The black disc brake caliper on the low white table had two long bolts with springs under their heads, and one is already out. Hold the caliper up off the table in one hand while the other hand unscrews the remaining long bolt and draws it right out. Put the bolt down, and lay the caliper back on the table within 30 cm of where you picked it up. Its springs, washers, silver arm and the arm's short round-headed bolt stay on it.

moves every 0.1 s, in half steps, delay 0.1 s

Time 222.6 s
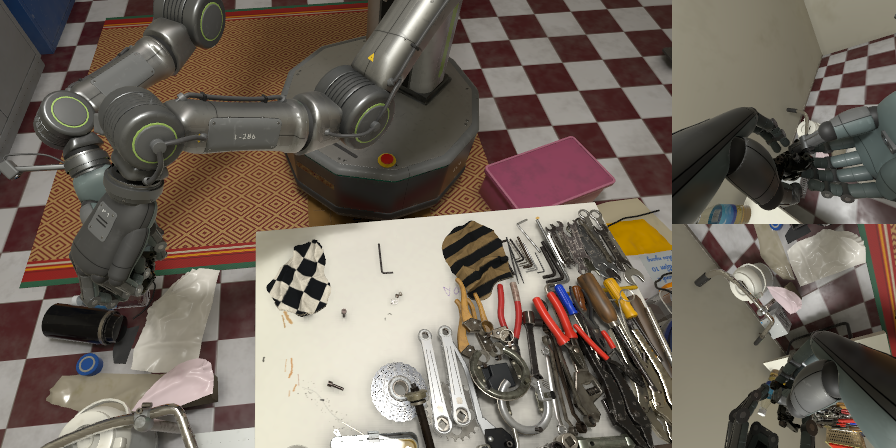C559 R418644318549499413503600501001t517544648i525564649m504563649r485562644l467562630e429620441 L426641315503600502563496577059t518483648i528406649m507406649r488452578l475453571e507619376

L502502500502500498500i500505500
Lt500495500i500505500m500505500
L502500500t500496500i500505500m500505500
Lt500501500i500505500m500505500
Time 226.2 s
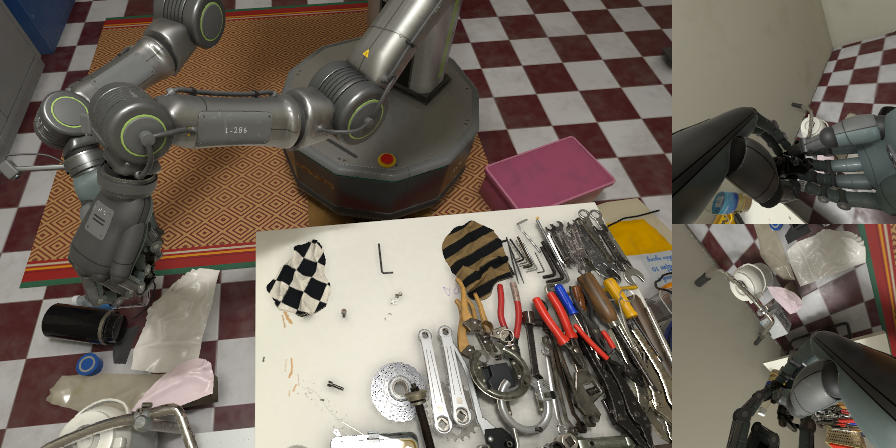C559 R418644318549499413503600501001t517544648i525564649m504563649r485562644l467562630e429620441 L425641315504600503555495583048t518479648i528414649m508412650r489452579l475453571e505618378

Li500505500
Lt500497500i500501500m500503499
Lt501490500i499503499m500506499r500500498l500500498
Lt501484498i499506498m499508498r500500496l501500497
Lt501483497i499508498m499509498
Lt501483497i499509498m500510497r499500497l501499497
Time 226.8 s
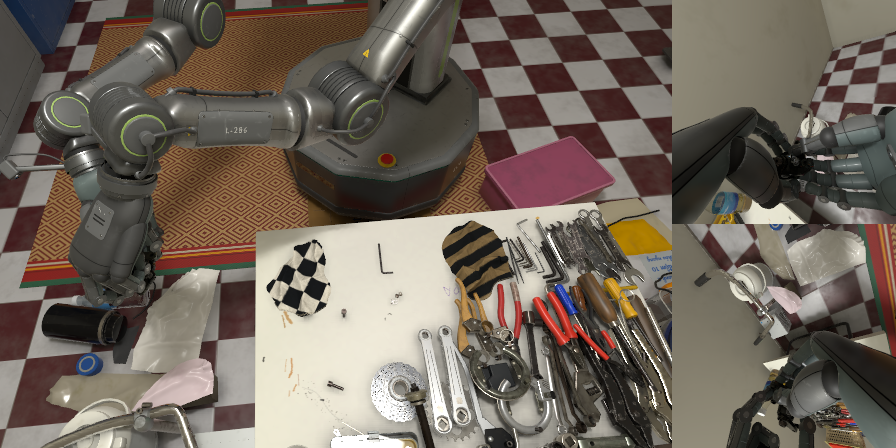C559 R418644318549499413503600501001t517544648i524564649m504563649r485562644l467562630e429620441 L425641315504600503555495583045t518478648i528417649m507413649r489452576l475453568e505618378

Lr499500497l501499497
Lr500500497
Lr500499497l500500497
Lr500499497
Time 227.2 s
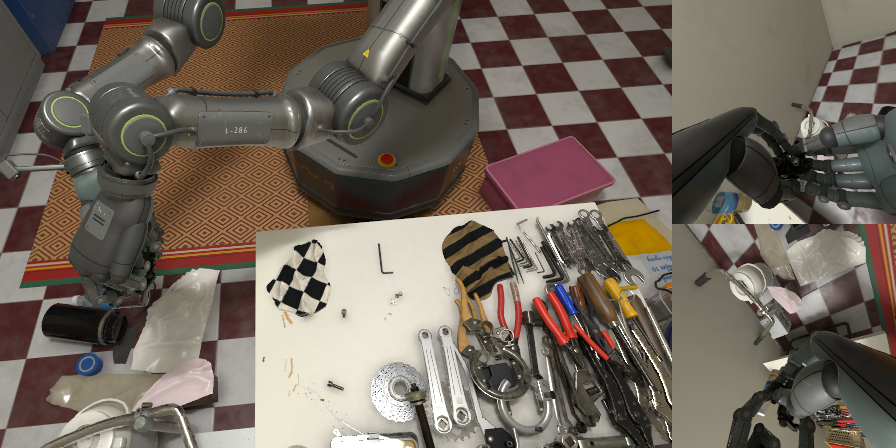C559 R418644318549499413503600501001t517544648i524564649m504563649r485562644l467562630e429620441 L425641315504600503555495583045t518477648i528417649m508413649r488452573l475452565e505618378

Lm499509498r500499497l500500497
Lr500499497l500499498
Rt501529488i499482492m501493497r501496498
Rt500510497i500494498m500498499r500499499 Lr499499498l500499499
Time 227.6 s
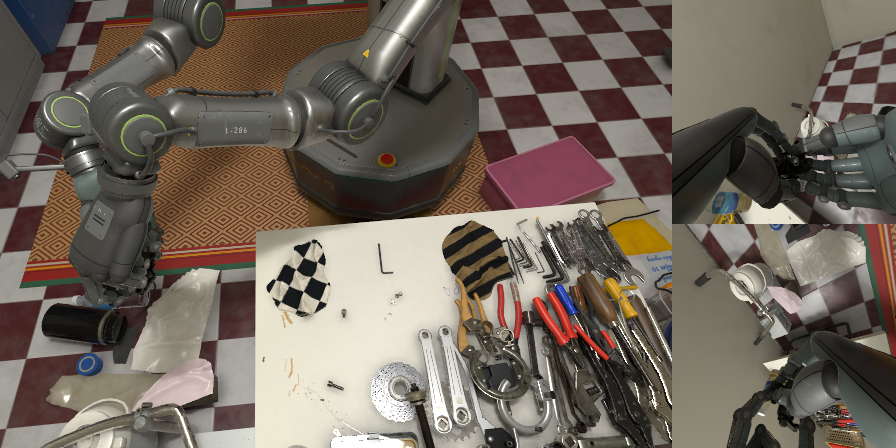C559 R418644318549499413503600501001t517544648i524564649m504563649r485562644l467562630e429620441 L425641315504600503555495583045t518477648i528417649m508413649r488451569l475452562e505618378

Rt500499500i500501500m500501500r500501500
Rl500501500
Rm500501500r500501500l500502500 Lr500499499l500499499
Rt500500499i500501500r500501500l500502500
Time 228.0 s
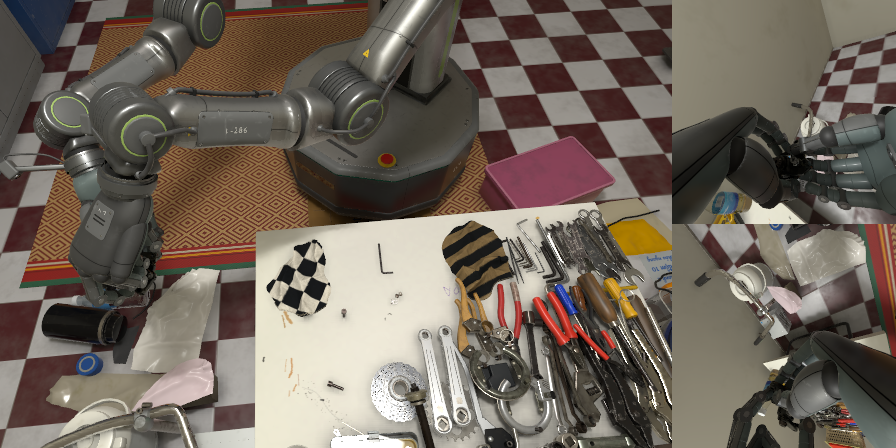C559 R418644318549499413503600501006t517541648i525565649m504565649r485563644l467562630e429620441 L426641315504600503555495583045t518477648i528417649m507413649r488450567l474451561e505618378

Rt500498500i500503500m500503500r500503500l500504500
Rt500495500i500507500m500508500r500508500l500507500
Rt501496500r500509500l500507500
Rt501499500m501504500l500508500
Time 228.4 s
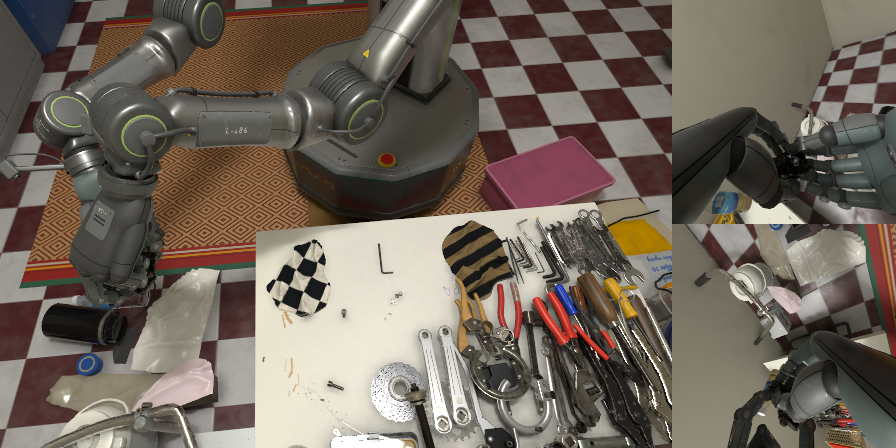C559 R418644318549499413503600501015t517538648i525571649m504571649r485569644l467568630e429620441 L426641315504600503555495583045t518477648i528417649m507414649r488449567l474450560e505619378

Ri500501500l500506500
hold
Rt500501500
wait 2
R497500504
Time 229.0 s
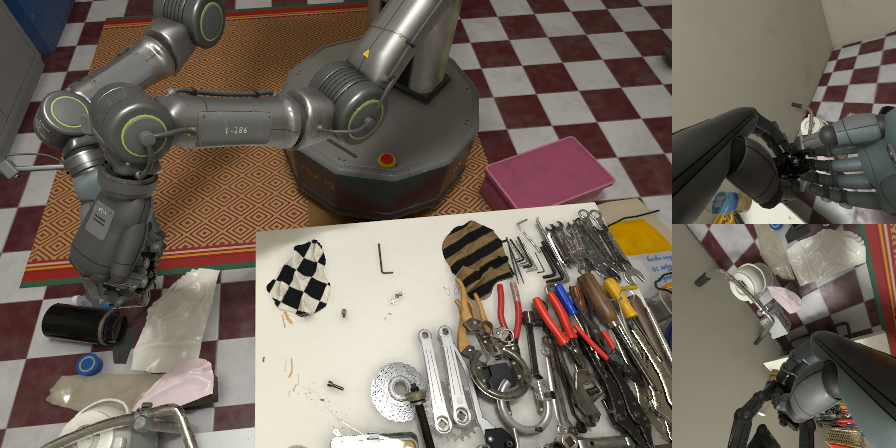C559 R418644318549499413503600501016t518539648i525573649m505573649r485574644l467575630e429620441 L426641315504600503555495583045t518477648i528417649m507414649r488449567l474450560e505619378

R493500509
R483500518
R476500525 L502500498
R469500532 L506502497
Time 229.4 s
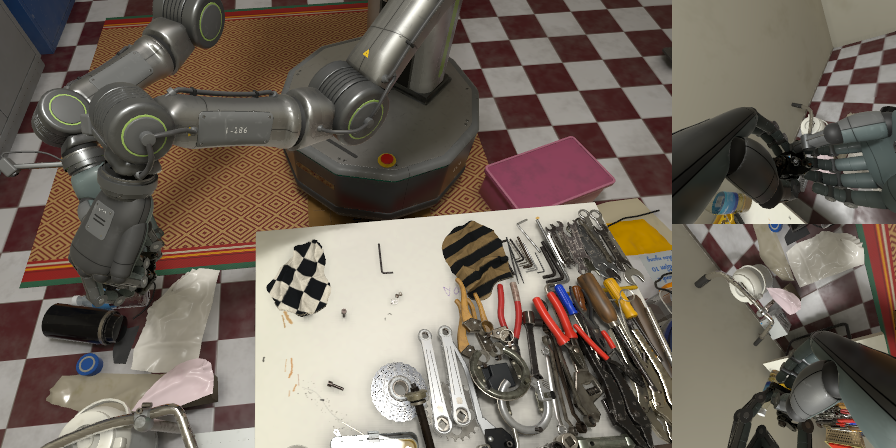C559 R416644320549499413503600501016t518539648i525573649m505573649r485574644l467576630e428621443 L425641315504600503555495583045t518477648i528417649m507414649r488449567l474450560e505618378

R462500539 L515502494
R456500545 L525506491
R451500550 L538510487500498502500
R446502553 L553516481t500483497
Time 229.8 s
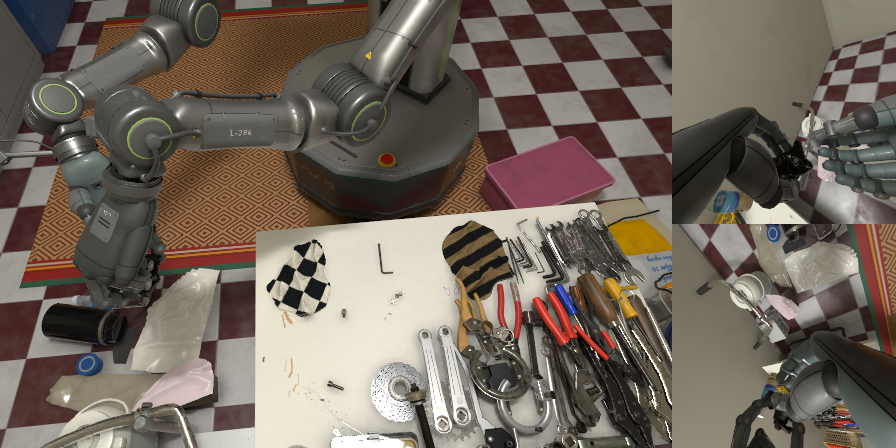C559 R409644327548500413503600501016t518539648i525573649m505573649r485574644l467576630e424623448 L428641314504600502555496583045t518477648i528417649m507414649r488449567l474450560e507620377

R446502555 L563522478
R448502554 L574526474500498502500
R453502548 L582532473
R460500539 L589540471500496500500
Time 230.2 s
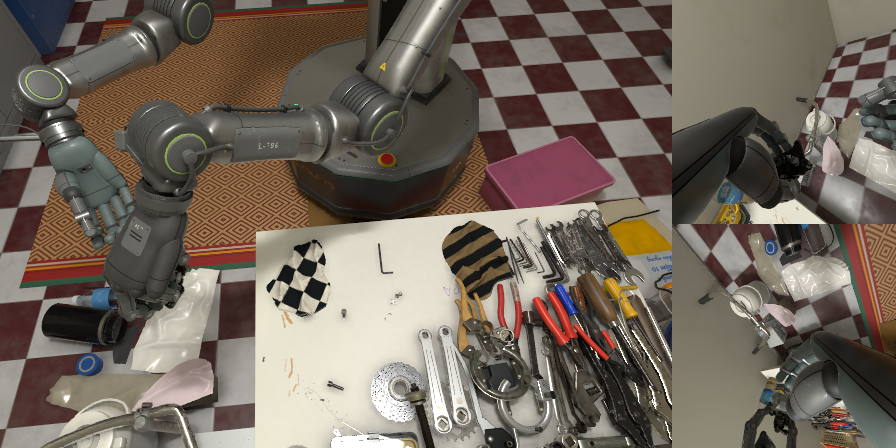C559 R401644335548500413503600501016t518539648i525573649m505573649r485574644l467576630e419625454 L439645310503600502554496584045t517477648i528417649m507414649r488449567l474450560e516625376

R472500531 L593546472500496500500
R483502520 L594554474
R492502511 L596560474500496502500
L592566476
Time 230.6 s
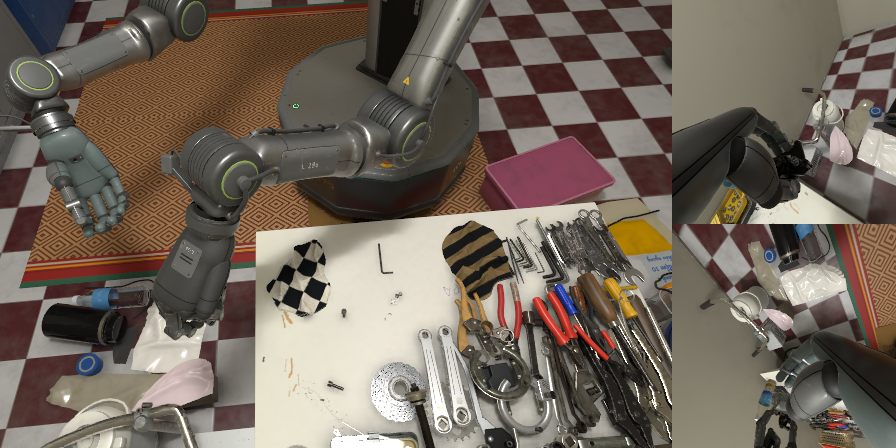C559 R397644339549499413503600501016t518539648i525573649m505573649r485574644l467576630e417626457 L453653306503600502553497585045t517477648i528417649m507414649r488449567l474450560e528632375

L592572478500496502500
L585578481500496502500
L581584483
L575588486498496502500
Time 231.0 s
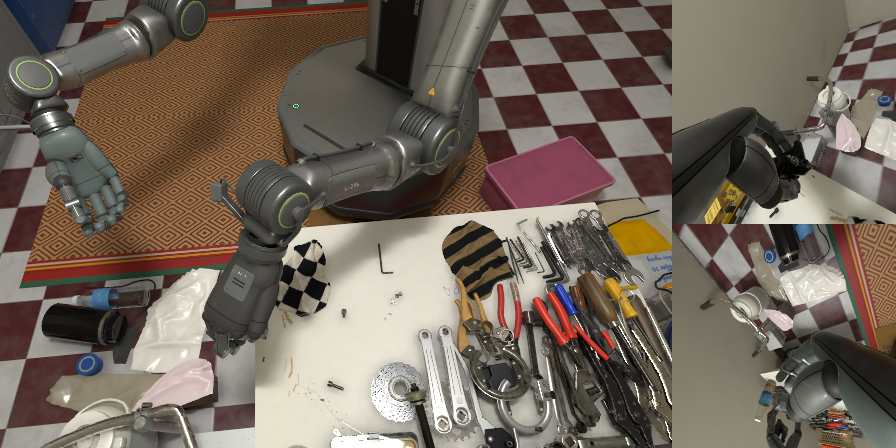C559 R397644339549499413503600501016t518539648i525573649m505573649r485574644l467576630e416626458 L465663303502600502551497586045t517477648i528417649m507414649r488449567l474450560e538636376

L568590489
L560592490500496502500
L552590491500496502500
L543588494
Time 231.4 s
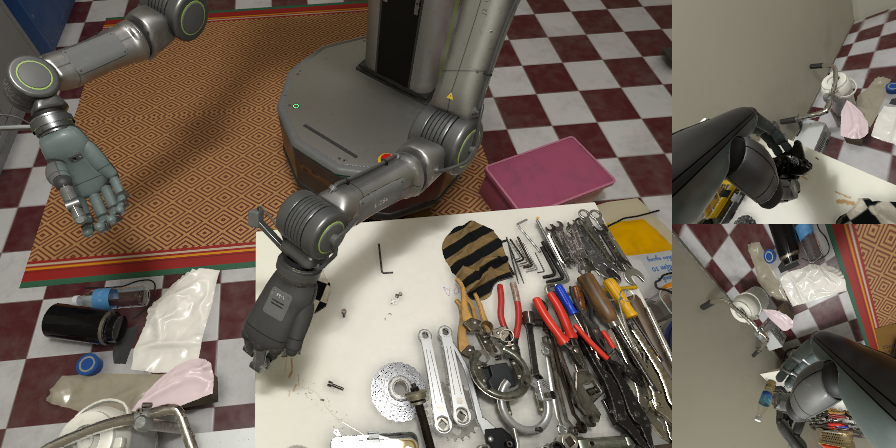C559 R397644339549499413503600501016t518539648i525573649m505573649r485574644l467576630e416626458 L475677301501600502550498587045t517477648i528417649m507414649r488449567l474450560e548641379

L537584495498496502500
L529578496
L525572497
L519562496
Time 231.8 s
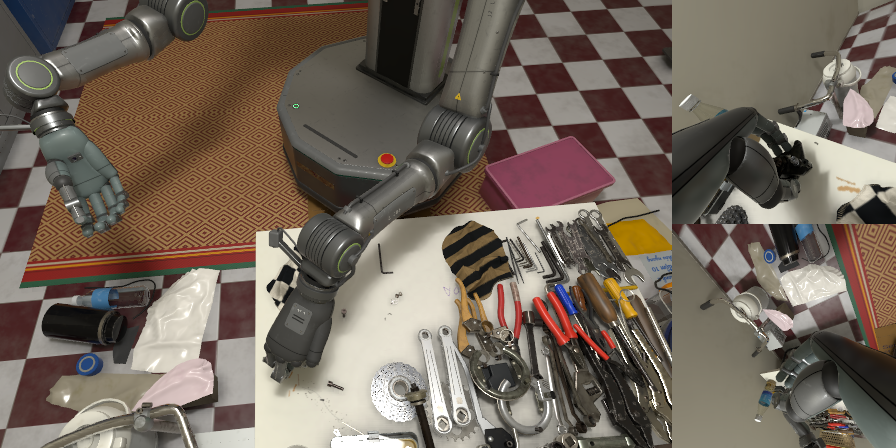C559 R397644339549499413503600501016t518539648i525573649m505573649r485574644l467576630e416626458 L481690300501600501548499588045t517478648i528417649m507414649r488449567l474450560e553643382

L512552498500498502500
L508540499
L506528499
hold
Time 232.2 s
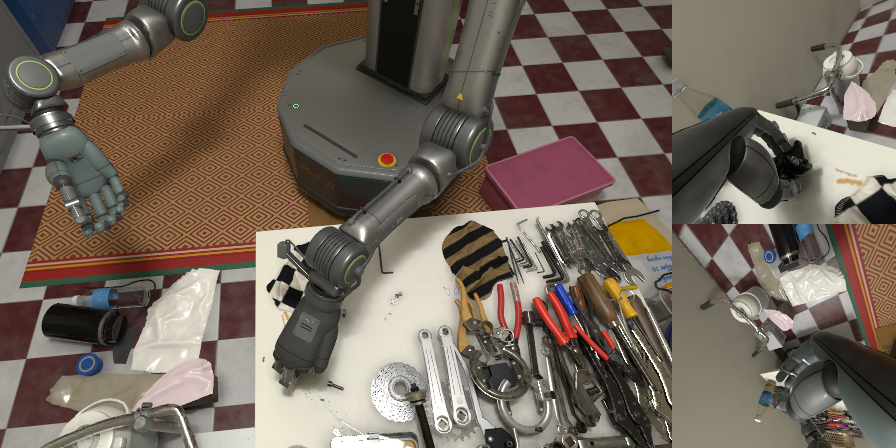C559 R397644339549499413503600501016t518539648i525573649m505573649r485574644l467576630e416626458 L483698300500600501548499588045t517477648i528417649m507414649r488449567l474450560e555644383

hold
hold
hold
L500506500498500500500
L500510500
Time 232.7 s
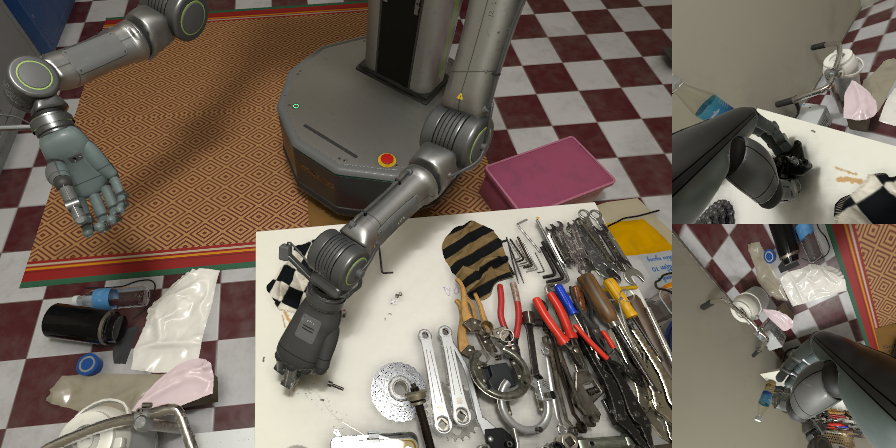C559 R397644339549499413503600501016t518539648i525573649m505573649r485574644l467576630e416626458 L483699300500600501548499588045t517478648i528417649m507414649r488449567l474450560e555644383

L500514502498500500500
L502514502
L500512502
L500510500
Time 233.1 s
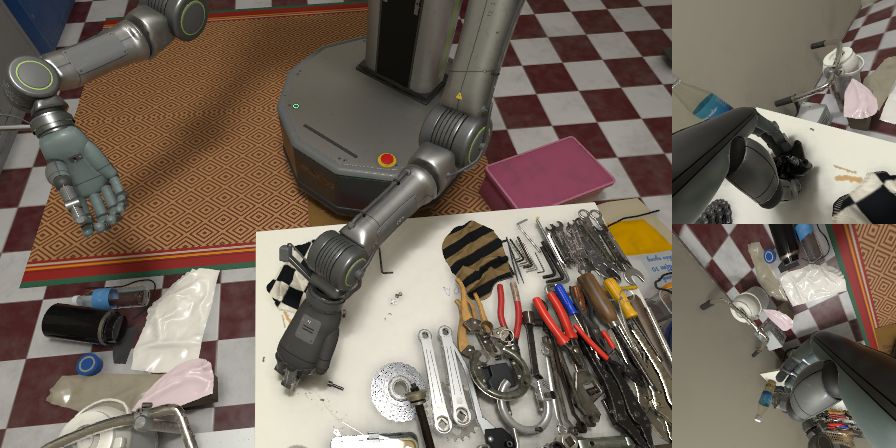C559 R397644339549499413503600501016t518539648i525573649m505573649r485574644l467576630e416626458 L483702300500600500547500588045t517478648i528417649m507414649r488449567l474450560e555645384

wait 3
L502506500
L502508500
hold
hold
L502504500
L502502500t500487498i500506499m500506499
Lt500496500i500502500m500502500
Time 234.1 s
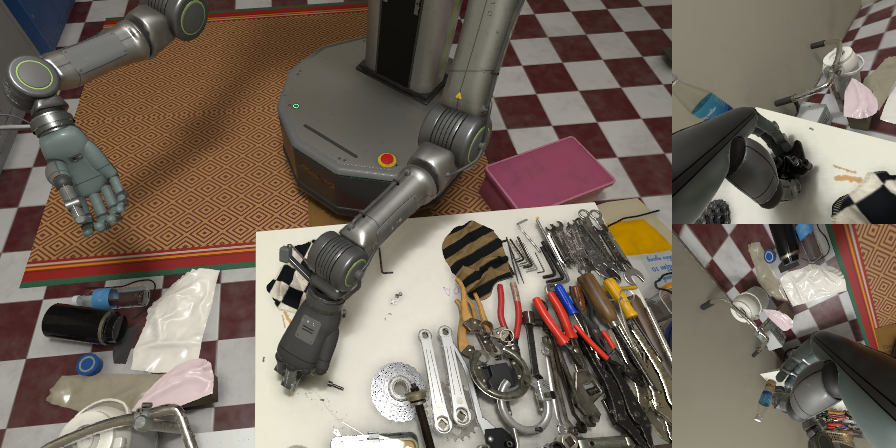C559 R397644339549499413503600501016t518539648i525573649m505573649r485574644l467576630e416626458 L483702300500600500548500588044t517478648i528417649m507414649r488449567l474450560e554644384

Lt500501500i500499500m500499500
hold
Li500499500m500499500
Lt500501500i500499500m500499500
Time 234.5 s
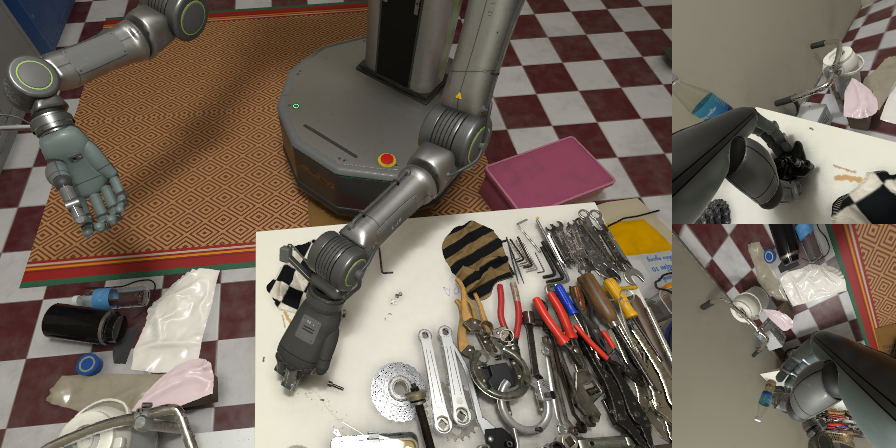C559 R397644339549499413503600501016t518539648i525573649m505573649r485574644l467576630e416626458 L483702300500600500548500588048t517480648i528416649m507413649r488449567l474450560e554645384

Lt500503500i500496500m500496500
Lt500506500i500490500m500492500r500501502l501502502
Lt500509500i500484500m500487500r500501505l500501504
L500502500t501509500i499482500m500485500r500504506l501502507
Lt501504500i500489500m500488500r500502507
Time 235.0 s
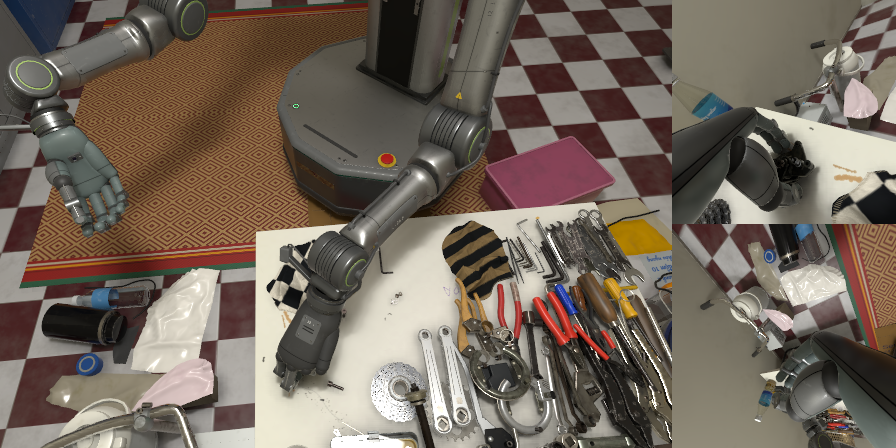C559 R397644339549499413503600501016t518539648i525573649m505573649r485574644l467576630e416626458 L483702300500600500548500588067t517487648i528402649m507402649r488451570l474452563e555645384

Li500499500r500501505l500500504
Lt500499500i500504500r500499504l500500502
Li500504500m500499500r500500502l500500502
Lm500501500r500500502
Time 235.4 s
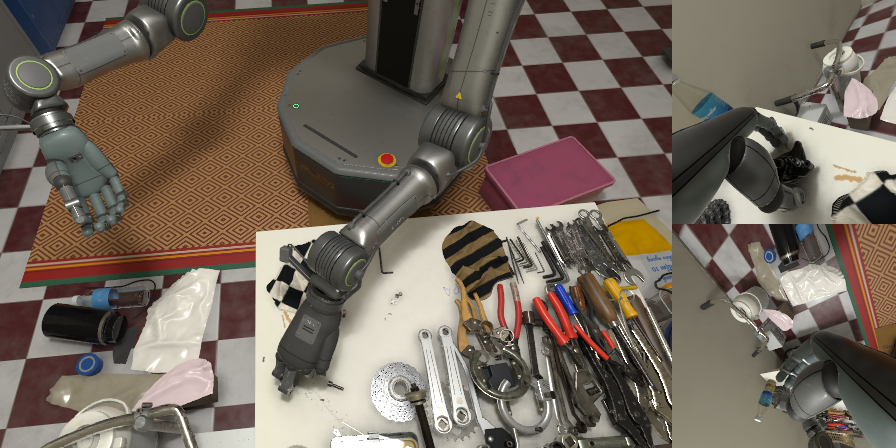C559 R397644339549499413503600501016t518539648i525573649m505573649r485574644l467576630e416626458 L483702300500600500547500588076t518490648i528398649m507394649r488452576l474452568e555645384

Lm500502500
Lm500503500l501501501
Lm500504500
hold
Lm500503500
hold
Lm500502500
L500504500
hold
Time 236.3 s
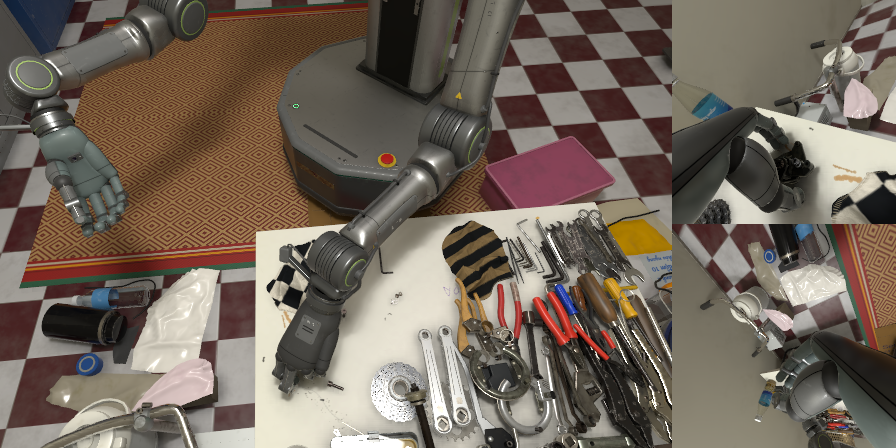C559 R397644339549499413503600501016t518539648i525573649m505573649r485574644l467576630e416626458 L483702300500600500547500588072t518489648i528399649m508400649r488452578l475454571e554645384

Lm501501500
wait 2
L502492500
L502478500m500500501
L502460500
L502446500m499499500
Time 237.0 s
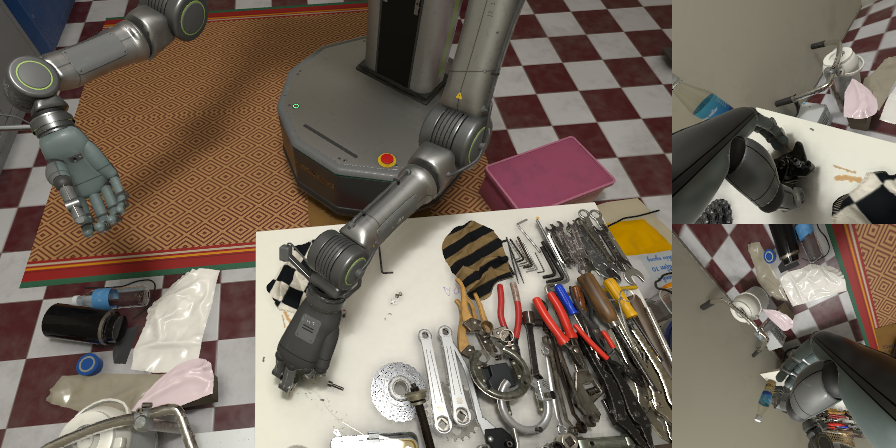C559 R397644339549499413503600501016t518539648i525573649m505573649r485574644l467576630e416626458 L483700300500600500547500588072t518489648i528399649m508400649r488452578l475454571e555645384

L504434503
L506424503
L511410506
L521402509500500500500
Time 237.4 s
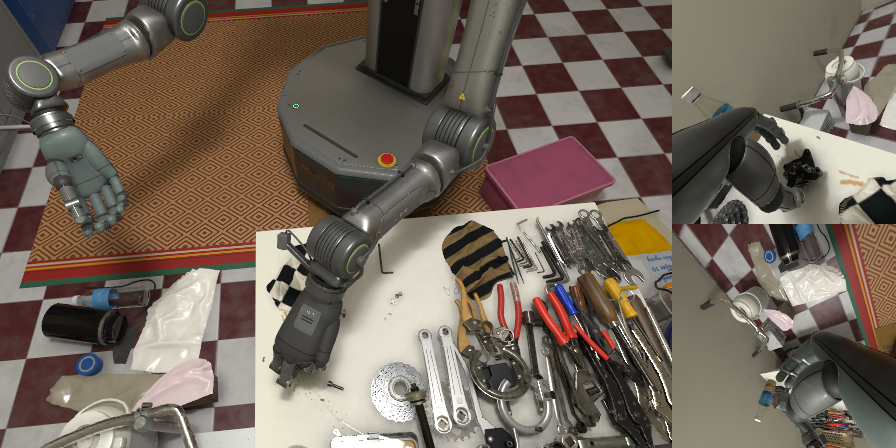C559 R397644339549499413503600501016t518539648i525573649m505573649r485574644l467576630e416626458 L484688300500600500547500588072t518489648i528399649m507399649r488452578l475454571e557644383

L536398515
L548404518
L556418520
L556438518
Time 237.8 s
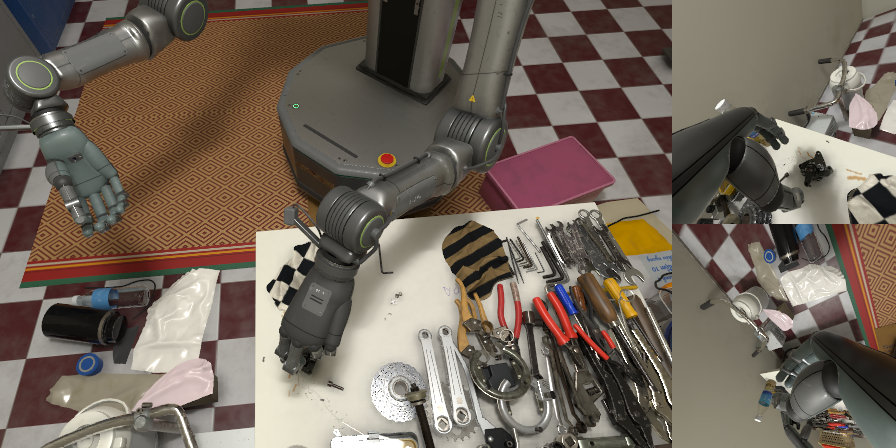C559 R397644339549499413503600501016t518539648i525573649m505573649r485574644l467576630e416626458 L490672303500600499547501588072t518489648i528399649m507399649r488452578l475454571e563644381

L541462513
L523480507
hold
hold
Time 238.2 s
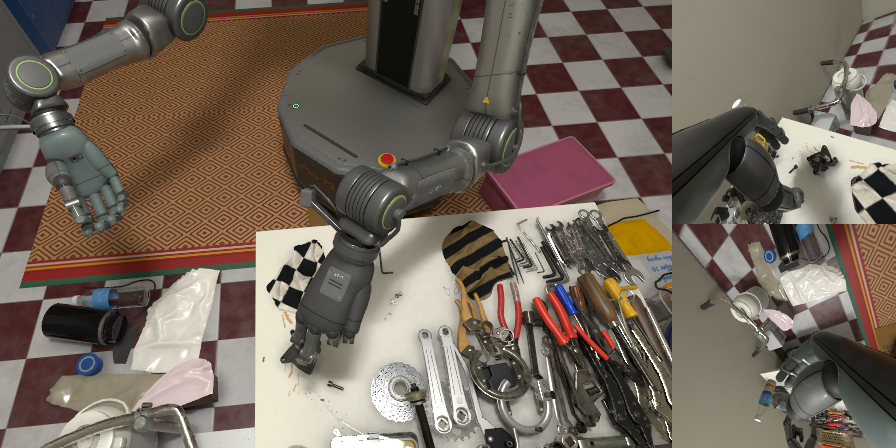C559 R397644339549499413503600501016t518539648i525573649m505573649r485574644l467576630e416626458 L495667304500600499547501588072t518489648i528399649m507399649r488452578l475454571e568644380

hold
L502502500
hold
hold
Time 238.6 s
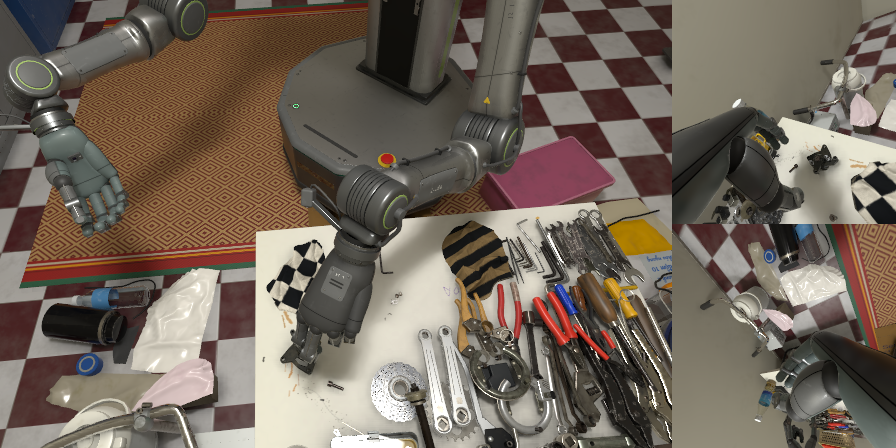C559 R397644339549499413503600501016t518539648i525573649m505573649r485574644l467576630e416626458 L495667304500600500547500588072t518489648i528399649m507399649r488452578l475454571e568643380

hold
hold
hold
hold
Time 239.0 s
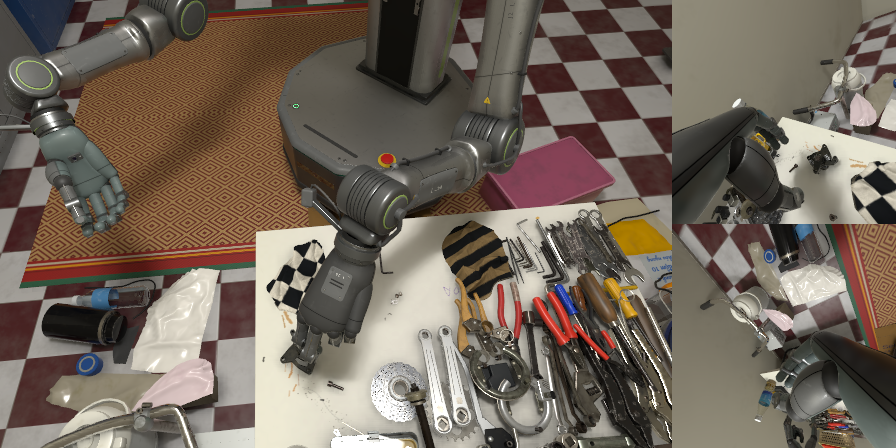C559 R397644339549499413503600501016t518539648i525573649m505573649r485574644l467576630e416626458 L495667304500600500547500588072t518489648i528399649m507399649r488452578l475454571e568643380

done
